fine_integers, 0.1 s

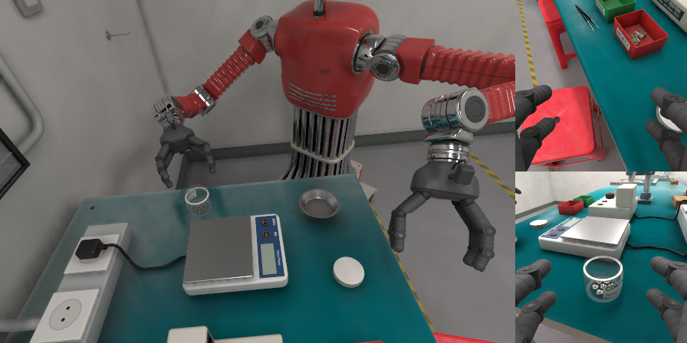R 711 18 74, 41 87 -26, 90 -43 0, 96, tips 18 -56 147, 18 56 147, -18 56 147, -18 -56 147. L 595 542 100, 68 30 -67, 36 -93 -4, 96, tips 18 56 147, 18 -56 147, -18 -56 147, -18 56 147. Camera 959 507 525, -53 -52 -67, -66 75 -7
71072,1818,7397,-17597,-11131,-13404,9576,1842,-5582,14669,1842,5594,14695,-1842,5594,14695,-1842,-5594,14695,59514,54168,10000,-26707,-4783,-11638,9580,1842,5596,14676,1842,-5584,14677,-1842,-5583,14677,-1842,5581,14677

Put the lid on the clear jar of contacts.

71056,1836,7365,-17602,-11127,-13397,9623,1842,-5636,14732,1842,5635,14714,-1842,5634,14714,-1842,-5633,14713,59169,54516,9428,-27014,-4561,-11663,9577,1842,5610,14674,1842,-5560,14626,-1842,-5560,14626,-1842,5557,14626
